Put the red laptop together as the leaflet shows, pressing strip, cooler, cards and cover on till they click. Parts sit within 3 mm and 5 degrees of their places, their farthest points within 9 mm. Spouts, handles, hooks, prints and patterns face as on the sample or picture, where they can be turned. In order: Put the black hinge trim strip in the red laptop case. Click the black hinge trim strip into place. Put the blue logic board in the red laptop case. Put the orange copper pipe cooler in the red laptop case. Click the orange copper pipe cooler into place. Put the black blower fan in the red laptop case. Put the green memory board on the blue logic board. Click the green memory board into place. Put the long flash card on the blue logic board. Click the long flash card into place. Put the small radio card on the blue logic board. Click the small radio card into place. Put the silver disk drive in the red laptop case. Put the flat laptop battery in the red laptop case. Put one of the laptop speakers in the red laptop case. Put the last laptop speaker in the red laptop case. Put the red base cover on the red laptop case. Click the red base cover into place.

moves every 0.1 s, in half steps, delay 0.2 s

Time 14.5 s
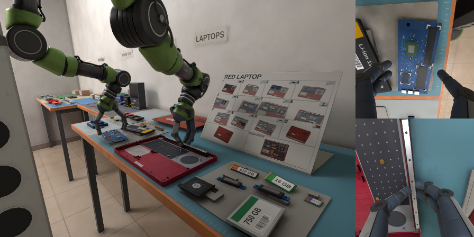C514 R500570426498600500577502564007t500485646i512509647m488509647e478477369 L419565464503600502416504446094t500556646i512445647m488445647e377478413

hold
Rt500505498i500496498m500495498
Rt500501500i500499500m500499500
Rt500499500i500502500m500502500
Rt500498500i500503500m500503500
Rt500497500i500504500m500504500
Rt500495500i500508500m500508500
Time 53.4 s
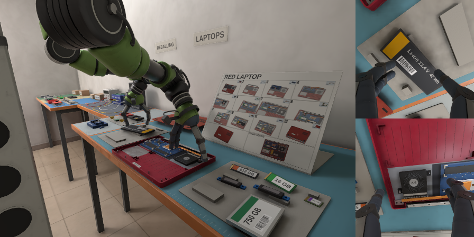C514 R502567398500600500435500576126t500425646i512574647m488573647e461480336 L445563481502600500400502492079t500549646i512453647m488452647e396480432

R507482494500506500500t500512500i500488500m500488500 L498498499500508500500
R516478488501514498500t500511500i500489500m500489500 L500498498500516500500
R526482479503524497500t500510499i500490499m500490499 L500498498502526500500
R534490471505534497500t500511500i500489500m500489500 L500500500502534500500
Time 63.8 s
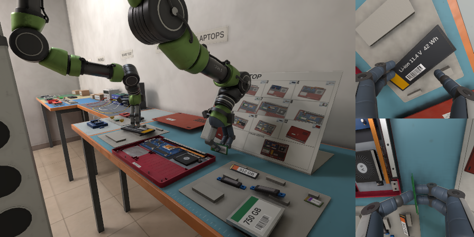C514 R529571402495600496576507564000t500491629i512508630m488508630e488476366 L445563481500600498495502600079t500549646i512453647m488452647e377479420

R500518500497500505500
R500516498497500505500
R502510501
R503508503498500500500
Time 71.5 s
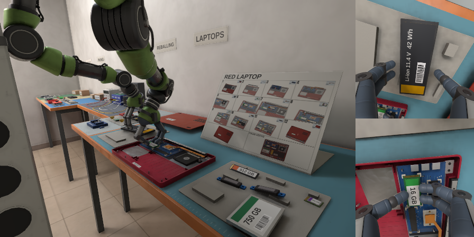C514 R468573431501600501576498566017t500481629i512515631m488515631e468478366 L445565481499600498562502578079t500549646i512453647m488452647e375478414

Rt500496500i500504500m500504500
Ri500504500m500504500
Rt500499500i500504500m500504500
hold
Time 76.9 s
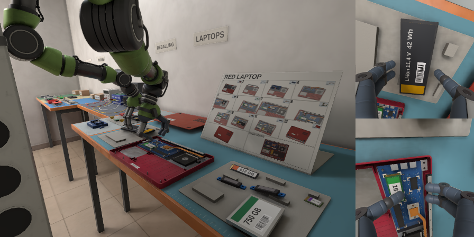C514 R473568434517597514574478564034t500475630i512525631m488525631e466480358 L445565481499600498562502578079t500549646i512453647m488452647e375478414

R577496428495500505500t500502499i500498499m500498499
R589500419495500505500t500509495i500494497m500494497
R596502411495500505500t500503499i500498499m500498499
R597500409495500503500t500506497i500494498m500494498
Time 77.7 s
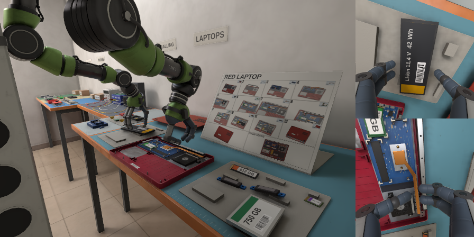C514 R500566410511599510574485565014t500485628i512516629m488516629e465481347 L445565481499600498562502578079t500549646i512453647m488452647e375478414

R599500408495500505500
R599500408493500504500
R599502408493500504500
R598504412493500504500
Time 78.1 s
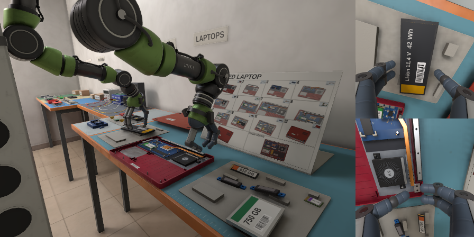C514 R517567395507599508575490566019t500482629i512518631m488518631e466481347 L445565481499600498562502578079t500549646i512453647m488452647e375478414

R589508419493500504500
R580510429
R561510444494498501500
R542508461
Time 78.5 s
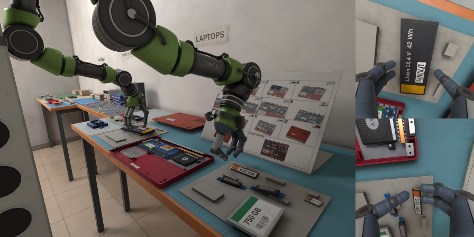C514 R533568380503600504575495566019t500482629i512518631m488518631e472480351 L445565481499600498562502578079t500549646i512453647m488452647e375478414

R523504478
hold
R501500496
hold
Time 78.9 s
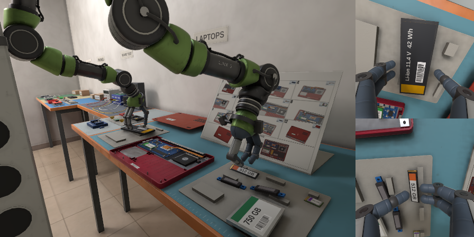C514 R541569374503600502574497567019t500482629i512518631m488518631e479479352 L445565481499600498562502578079t500549646i512453647m488452647e375478414

R498500499
hold
R498504500500502500500
R496514501
R496520499
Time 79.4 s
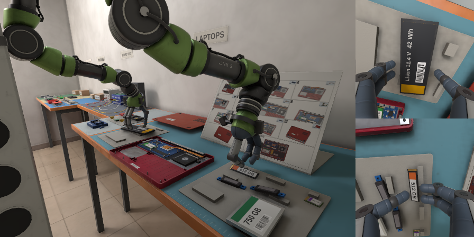C514 R540569373503600502574497567019t500482629i512518631m488518631e479479352 L445565481499600498562502578079t500549646i512453647m488452647e375478414

R495520497
R493514496
R490508492
R487506489
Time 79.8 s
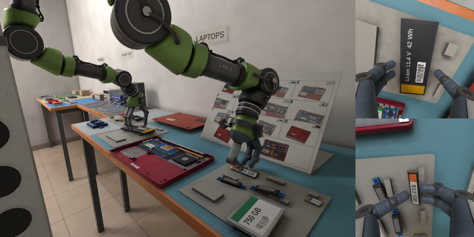C514 R540572373503600502575497566019t500482629i512518631m488518631e480479353 L445565481499600498562502578079t500549646i512453647m488452647e375478414

R485506487
R489500488
R498490490
R514484490
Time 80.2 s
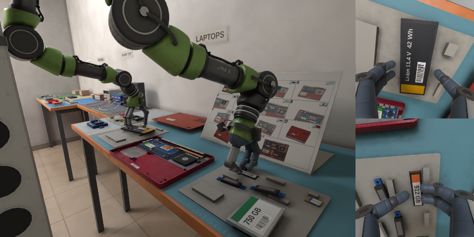C514 R538574372503600502575497566019t500482629i512518631m488518631e479479352 L445565481499600498562502578079t500549646i512453647m488452647e375478414

R528486489501500498500
R533490490503500497500
R521494493
hold
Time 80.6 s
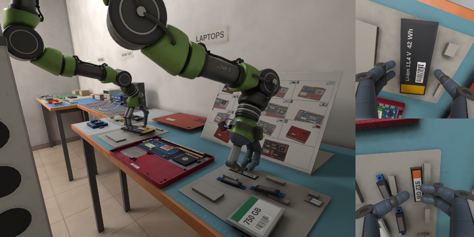C514 R540572370503600502575496566019t500482629i512518631m488518631e479479352 L445565481499600498562502578079t500549646i512453647m488452647e375478414

hold
hold
hold
hold
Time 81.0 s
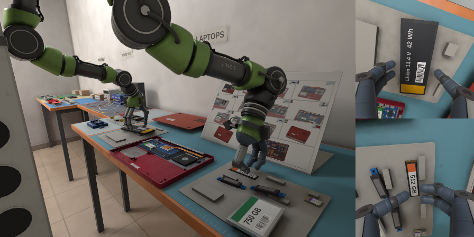C514 R543571369504600503575495566019t500482629i512518631m488518631e480479352 L445565481499600498562502578079t500549646i512453647m488452647e375478414

R501510498
R501518498500498500500
R501518498
R500512498
R500510498
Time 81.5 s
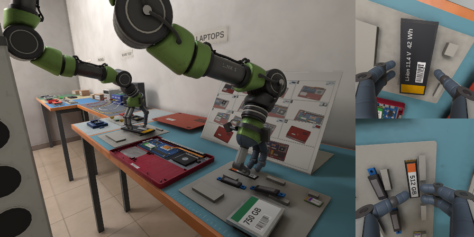C514 R543574369504600503574495567019t500482629i512518631m488518631e481479352 L445565481499600498562502578079t500549646i512453647m488452647e375478414

R500510498
hold
hold
Rt500499501
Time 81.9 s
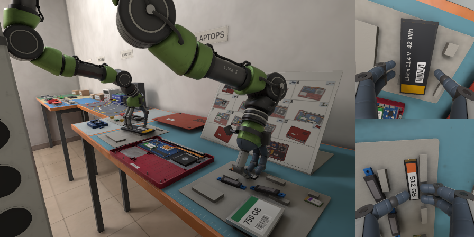C514 R543575369504600503574495567018t500482629i512518631m488518631e482479353 L445565481499600498562502578079t500549646i512453647m488452647e375477414

hold
Rt500498502
hold
Rt500503501i500495500m500495500
Rt500504501
Ri500495500m500495500
Rt500504501i500495500m500495500
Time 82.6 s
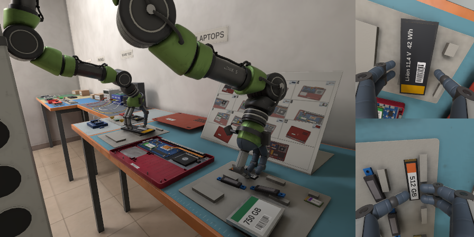C514 R543575369504600503574495567017t500482629i512517631m488517631e483479353 L445565481499600498562502578079t500549646i512453647m488452647e375478414

Rt500499500i500499499m500499499
Rt500502498i500498498m500498498
Rt500503498m500497498
hold
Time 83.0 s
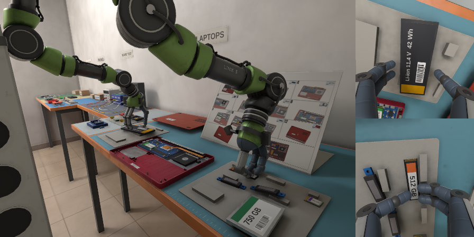C514 R543575369504600503574495567010t500486629i512513631m488513631e483479353 L445565481499600498562502578079t500549646i512453647m488452647e375478414

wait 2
R498492500i500497499
R498482500
R496472501
R491466504
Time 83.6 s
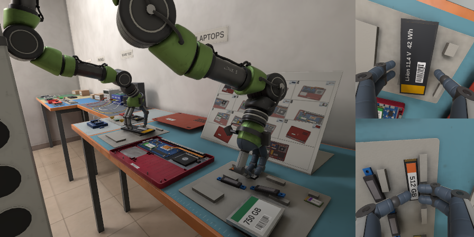C514 R543575369504600503574495567010t500486629i512513630m488513631e482479353 L445565481499600498562502578079t500549646i512453647m488452647e375478414

R471466515
R452468530
R423478547
R407484560501500498500
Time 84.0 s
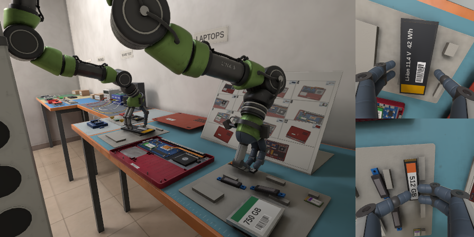C514 R542570370504600503574495567010t500485629i512513631m488513631e479479352 L445565481499600498562502578079t500549646i512453647m488452647e375478414

R395492567
R389496568
R389500570
R389500570
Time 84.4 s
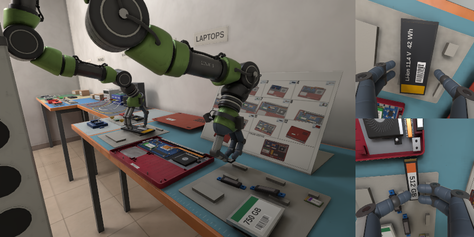C514 R528567379505600503574494567010t500485629i512513631m488513631e468480348 L445565481499600498562502578079t500549646i512453647m488452647e375478414

R389500570
R389500570
R389502568
R391504570
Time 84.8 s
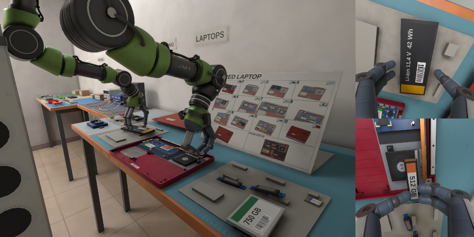C514 R509567392506600503574493567010t500485629i512513631m488513631e462480344 L445565481499600498562502578079t500549646i512453647m488452647e375478414

R400510563500502502500
R414516554
R434518541
R454516530
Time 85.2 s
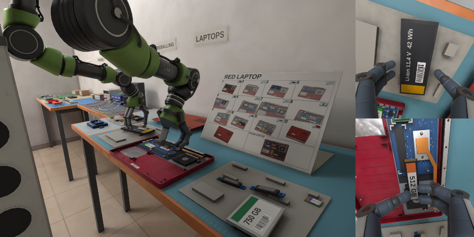C514 R491568403506600503574494567010t500485629i512513631m488513631e463480342 L445565481499600498562502578079t500549646i512453647m488452647e375478414

R473510517
hold
hold
hold
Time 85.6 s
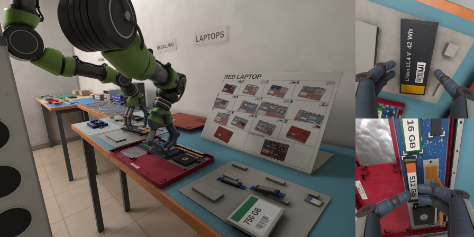C514 R482570409505600503575494566010t500485629i512513631m488513631e464481345 L445565481499600498562502578079t500549646i512453647m488452647e375478414

hold
R500506500500500502500
R500512500499498502500
R500512500
R500510500
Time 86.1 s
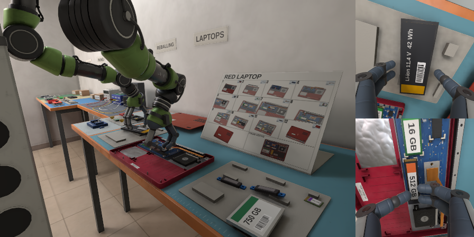C514 R481571409504600503575494566010t500485629i512513631m488513631e464481345 L445565481499600498562502578079t500549646i512453647m488452647e375478414

R500508498
R500506498
R500504498
Rt500504498
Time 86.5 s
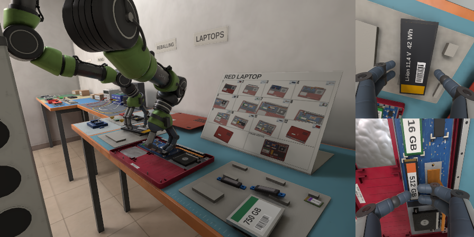C514 R482573410504600503574495567010t500485629i512513631m488513631e465481347 L445565481499600498562502578079t500549646i512453647m488452647e375478414

hold
hold
Rt500503499i500498499m500498499
Rt500501500i500499500m500499500
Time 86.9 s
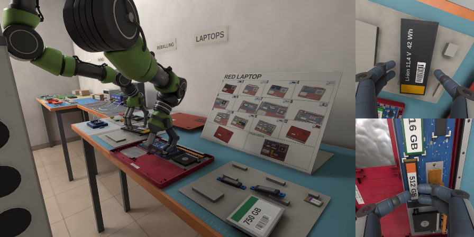C514 R482574410504600503574495567010t500486629i512513631m488513631e465481347 L445565481499600498562502578079t500549646i512453647m488452647e375478414

Rt500499500i500501500m500501500
Rt500497500i500502500m500502500
Ri500503500m500503500
Ri500504500m500504500
hold
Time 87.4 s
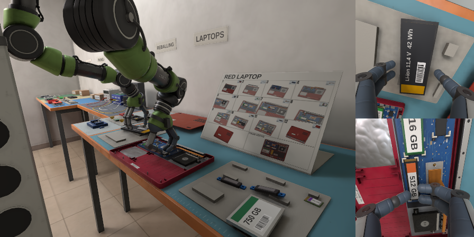C514 R482573410504600503574495567012t500485629i512513631m488514631e465481347 L445565481499600498562502578079t500549646i512453647m488452647e375478414

hold
hold
R500496498
R500490498
R500484498
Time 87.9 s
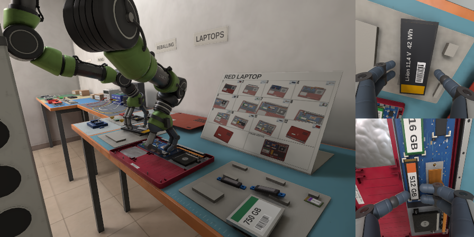C514 R482574410504600503574495567018t500483629i512517631m488517631e465481347 L445565481499600498562502578079t500549646i512453647m488452647e375478414

R500480498
R498484499
hold
hold
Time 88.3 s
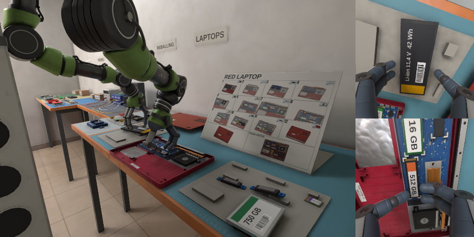C514 R482571409504600503574495567018t500483629i512517631m488517631e465481346 L445565481499600498562502578079t500549646i512453647m488452647e375478414

R500498500
hold
hold
R501498514506500492500t500491501i500508500m500508500
R501498529515500484500t500488501i500511500m500511500
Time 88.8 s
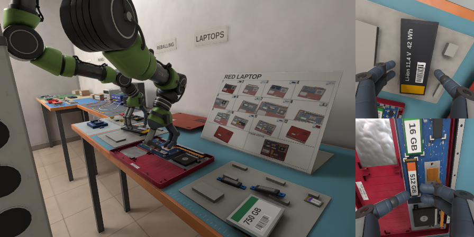C514 R482570410504600503574495567018t500483629i512517631m488517631e464481345 L445565481499600498562502578079t500549646i512453647m488452647e375478414

R502498541520500481500t500490500
R502500543520500481500
R501506531515500486500
R501514514
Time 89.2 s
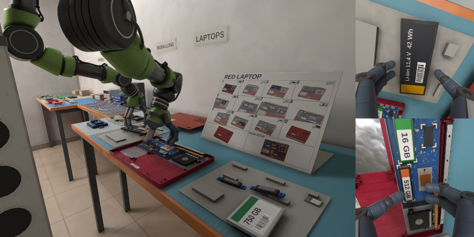C514 R482570416513598512573482566039t500471630i512528631m488528631e464481344 L445565481499600498562502578079t500549646i512453647m488452647e375478414

R498518500
R499520496
R499524494
R499530494t500497503
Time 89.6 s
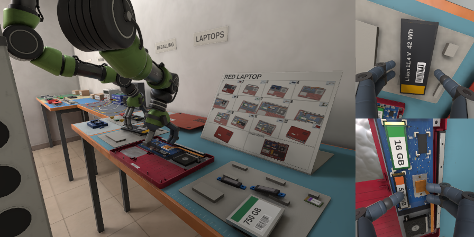C514 R482572418516598515572478565038t500473628i512528631m488528631e464480344 L445565481499600498562502578079t500549646i512453647m488452647e375477414

R499534494t500494505
R501534496t500491507
R503532495t500488509
Rt500485511
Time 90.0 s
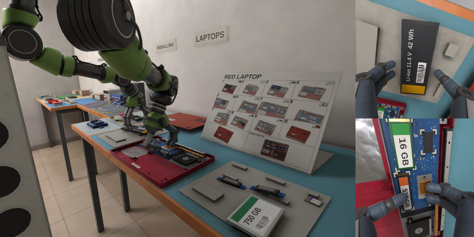C514 R481574417516598515573479565031t500480622i512528631m488528631e464480345 L445565481499600498562502578079t500549646i512453647m488452647e375477414

Rt500482512i500499500
Rt500480513m500499500
Rt500477514
Rt500476513m500498499
R504522499t500475513
